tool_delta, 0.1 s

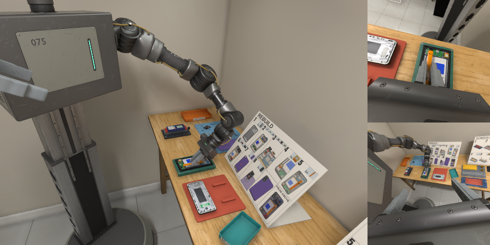R -274 129 354, 60 57 56, 67 3 -74, 110. L 58 670 768, -68 71 -21, -30 0 95, 12. Base. Camera 719, 1 51 86, 100 -2 0

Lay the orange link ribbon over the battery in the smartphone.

R500500500 L498500502500500500496 B500500500
